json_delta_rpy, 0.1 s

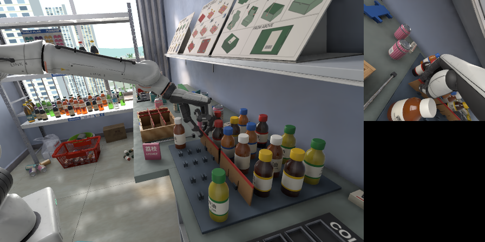R 719 -224 909, 4 -31 -95, 92 -35 15, 0, tips 21 57 176, 33 75 178, 9 76 177, -14 57 87, -30 57 78. Base. Camera 291 -667 1219, 55 74 -39, 78 -63 -8

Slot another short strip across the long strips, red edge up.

{"arm": {"position": {"x": 0.0, "y": 0.0, "z": 6.3}}}
